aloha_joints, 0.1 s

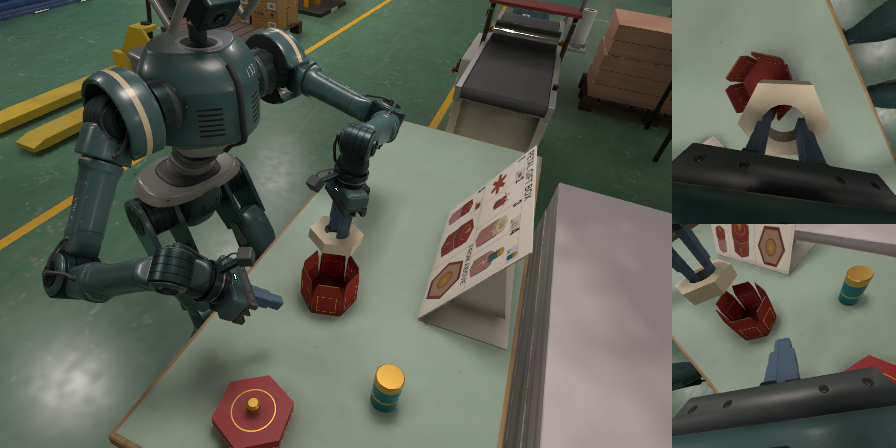R joints 18 39 -2 110 -101 83 -36, 477 -222 130, 38 68 -63, 87 -49 0, 0. L joints 76 16 -69 92 -99 100 -47, 447 -2 149, -3 -13 -99, -86 50 -4, 33. Torso joints 360. Base. Camera 864 -609 771, -44 63 -63, 78 62 8
[1.334, 0.271, -1.208, 1.610, -1.729, 1.751, -0.818, 0.30, 0.321, 0.681, -0.029, 1.927, -1.761, 1.443, -0.635, 0.00, 0.360, 0.000, 0.000, 0.000]

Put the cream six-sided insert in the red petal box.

[1.382, 0.118, -1.288, 1.416, -1.777, 1.759, -0.958, 0.35, 0.322, 0.682, -0.029, 1.928, -1.759, 1.444, -0.634, 0.00, 0.360, 0.000, 0.000, 0.000]
